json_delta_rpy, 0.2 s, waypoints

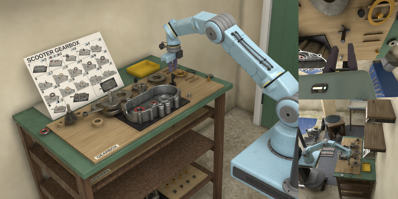R 713 -57 104, 1 0 -100, 12 -99 0, 25. Camera -407 1078 847, 66 -56 -50, -68 -73 -8

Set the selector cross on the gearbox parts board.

{"arm": {"position": {"x": 0.1, "y": 1.4, "z": -7.0}, "rotation": {"roll": 0.2, "pitch": 0.2, "yaw": 1.0}}}
